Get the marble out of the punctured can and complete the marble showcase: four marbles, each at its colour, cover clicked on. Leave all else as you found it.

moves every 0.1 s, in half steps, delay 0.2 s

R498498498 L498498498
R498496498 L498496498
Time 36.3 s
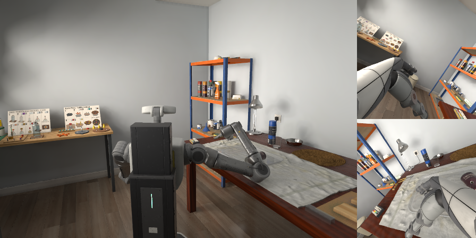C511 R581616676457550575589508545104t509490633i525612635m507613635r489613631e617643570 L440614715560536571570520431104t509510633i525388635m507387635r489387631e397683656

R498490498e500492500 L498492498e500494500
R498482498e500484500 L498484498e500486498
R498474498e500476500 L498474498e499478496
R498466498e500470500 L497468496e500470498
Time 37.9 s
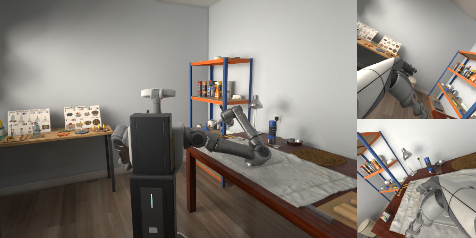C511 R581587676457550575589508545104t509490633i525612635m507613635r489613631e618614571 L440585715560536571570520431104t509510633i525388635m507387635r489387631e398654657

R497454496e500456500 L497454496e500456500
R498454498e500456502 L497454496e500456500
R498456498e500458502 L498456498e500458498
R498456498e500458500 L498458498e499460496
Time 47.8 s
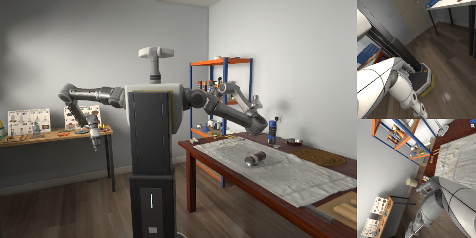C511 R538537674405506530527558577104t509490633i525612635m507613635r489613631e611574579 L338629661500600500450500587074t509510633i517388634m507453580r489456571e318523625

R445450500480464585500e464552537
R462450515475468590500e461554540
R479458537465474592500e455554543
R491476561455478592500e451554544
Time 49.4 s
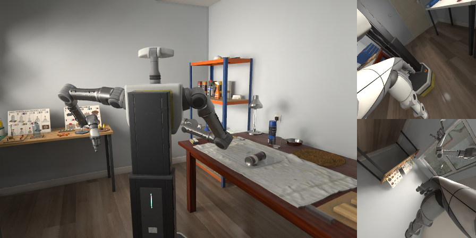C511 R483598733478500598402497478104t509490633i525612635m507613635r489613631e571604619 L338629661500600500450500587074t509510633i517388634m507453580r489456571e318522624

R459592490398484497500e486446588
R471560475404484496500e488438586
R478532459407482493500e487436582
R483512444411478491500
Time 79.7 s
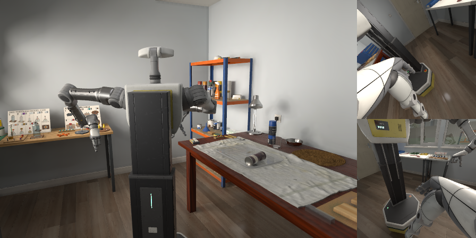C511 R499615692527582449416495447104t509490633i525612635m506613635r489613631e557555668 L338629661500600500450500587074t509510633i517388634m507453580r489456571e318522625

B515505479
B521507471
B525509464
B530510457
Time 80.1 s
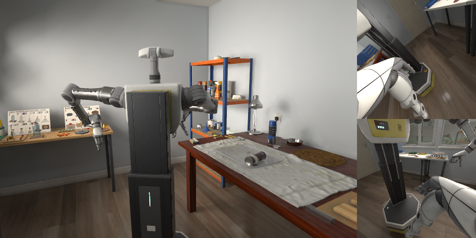C511 R505615695525582448413495452104t509490633i525612635m506613635r489613631e561555668 L343629674500600500455500589074t509510633i517388634m507453580r489456571e320522639

B534511451
B538512445
B542513439
B546514434
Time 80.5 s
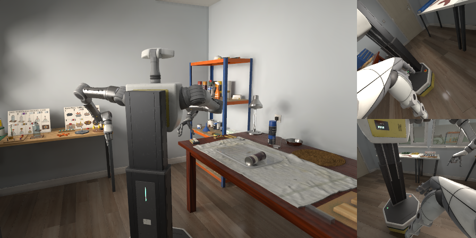C511 R520615703517582445407495464104t509490633i525612635m506613635r489613631e572555668 L356629705500600500468500595074t509510633i517388634m507453580r489456571e329522673

B550515429
B553516425
B555516422
B556517419
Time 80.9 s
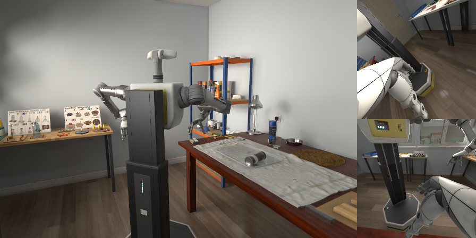C511 R543615710505582443401495484104t509490633i525612635m506613635r489613631e587555665 L384629746500600500488500599074t509510633i517388634m507453580r489456571e351522720

B558517416
B560517414
B561517413
B561518414
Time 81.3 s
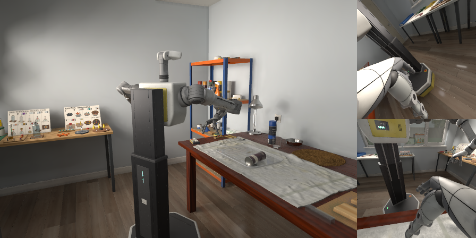C511 R573615712491582443400495509104t509490633i525612635m506613635r489613631e605555658 L427629785500600500513500599074t509510633i517388634m507453580r489456571e388522768

B560518414
B560518414
B558517416
B557517419
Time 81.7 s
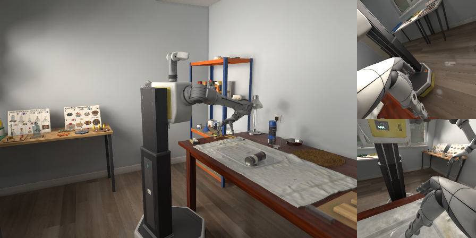C511 R603615707477582447406495533104t509490633i525612635m506613635r489613631e620555646 L480629814500600500537500593074t509510633i517388634m507453580r489456571e438522807

B554516422
R497498496 B552515425
B550515429
B547514434
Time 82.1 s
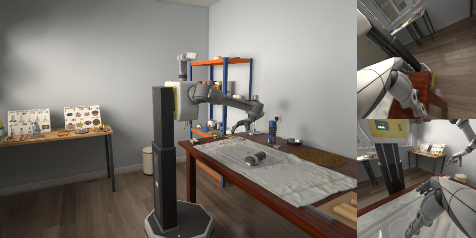C511 R628615695465582454416495554104t509490633i525612635m506613635r489613631e631555632 L533629828500600500558500582074t509510633i517388634m507453580r489456571e491522831

B542513439
B538512445
B534512451
B529510458
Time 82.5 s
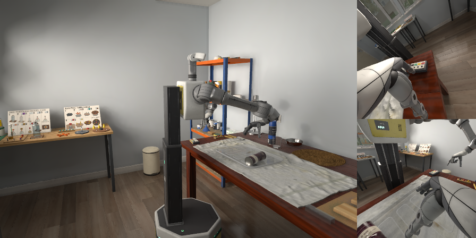C511 R646615682458582461427495569104t509490633i525612635m506613635r489613631e637555619 L577629830500600500572500570074t509510633i517388634m507453580r489456571e536522841

B524508464
B520507471
B515505478
B510503486
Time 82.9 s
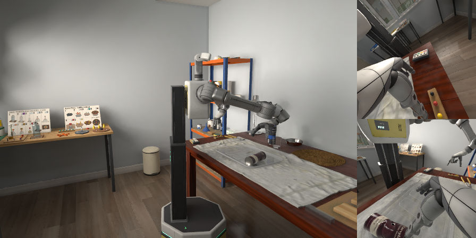C511 R655615673454582466435495576104t509490633i525612635m506613635r489613631e639555611 L603629827500600500579500561074t509510633i517388634m507453580r489456571e563522842

hold
hold
hold
hold
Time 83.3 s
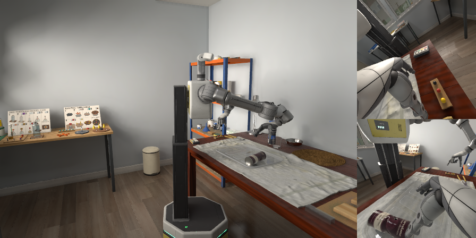C511 R657615670453582467437495578104t509490633i525612635m506613635r489613631e640555609 L609629826500600500580500559074t509510633i517388634m507453580r489456571e570522842

hold
hold
hold
hold
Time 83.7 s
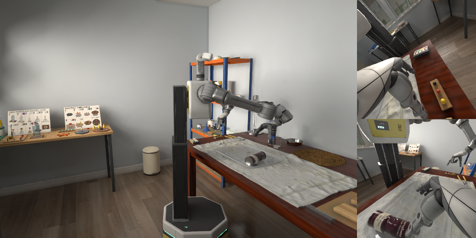C511 R657615670453582467437495578104t509490633i525612635m506613635r489613631e640555610 L609629826500600500580500559074t509510633i517388634m507453580r489456571e570522842

hold
hold
hold
hold
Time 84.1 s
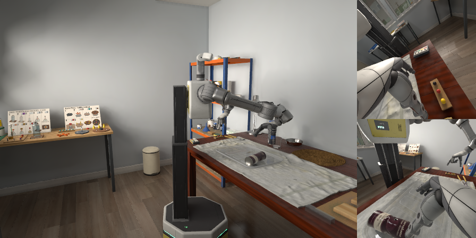C511 R657615670453582467437495578104t509490633i525612635m506613635r489613631e640555610 L609629826500600500580500559074t509510633i517388634m507453580r489456571e570522842

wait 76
L502500498t500498501i499502501
L514508499t500496501i499505502
L530518498500502500500t500489502i500513503m500500499
L538524499t500501500i500503501m500500501
L540526498t500500499i500500499m500500501
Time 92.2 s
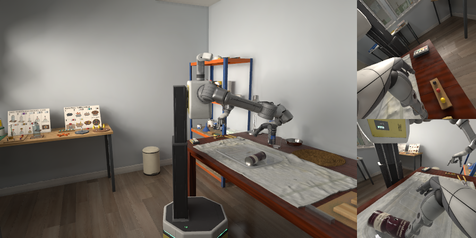C511 R657615670453582467437495578104t509490633i525612635m506613635r489613631e640555610 L611631826500600500580500559069t509507634i516392635m507453580r489456571e573525842

L538524499500502500500t500499499i500500498
L538524499t501493500i500507499
L538524499502502498500t502491500i500509498
L538524499502502498500t502490499i500509495
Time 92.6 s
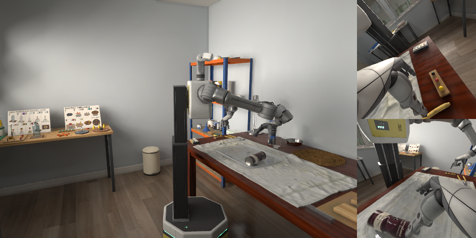C511 R657615670453582467437495578104t509490633i525612635m506613635r489613631e640555610 L620637826499600499581501558061t510503634i516399636m507453581r489456571e580533839

L538524499t502490496i500508494
L538524499502502500500t502491493i500505494
L538524499502504500500t503491490i500506493
L538524499t502491492i500505494
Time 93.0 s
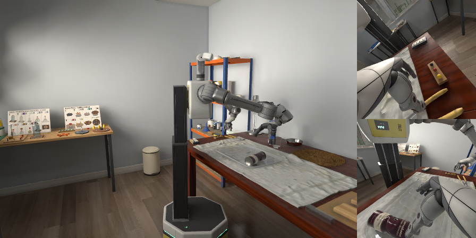C511 R657615670453582467437495578104t509490633i525612635m506613635r489613631e640555610 L628642826500600499582501558041t512490632i516412630m507453581r489456571e588540836

L538524499500502498500t502490496i500507497
L535522499t501492498
L520512500i501505500
L506502499t500498501m500500499
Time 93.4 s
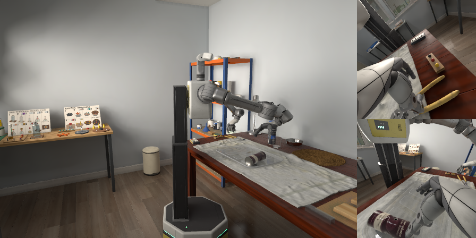C511 R657615670453582467437495578104t509490633i525612635m506613635r489613631e640555610 L637648826500600499583501556025t515477623i517420624m507453581r489456571e595547830

Lt499496501i502512496m500500497r500500498
Lt499506500i500501500m500500499r500500501
Lt500503499i500499501m500500501r500500501
Lt500499500
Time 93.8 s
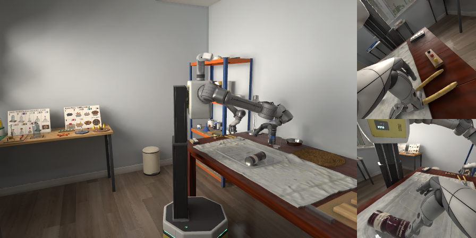C511 R657615670453582467437495578104t509490633i525612635m506613635r489613631e640555610 L639649827500600499583500556016t516473623i518429622m507453579r489456570e596548830

L498496498t501487498i501510497m500500499r500500499
Lt502477494i503520492m500500496r500500497
Lt500499499i500499500m500500501r500501500
L497496496t498509502i498489504m500500502r500500501
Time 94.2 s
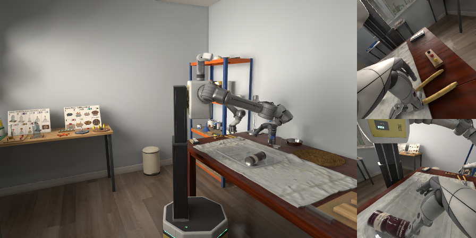C511 R657615670453582467437495578104t509490633i525612635m506613635r489613631e640555610 L639649827500600499583500556010t517469621i518432622m507453579r489456571e596548830

Lr500500502
hold
L510508498502502500500t500500501i500501500
L530524498t500499500i500501500
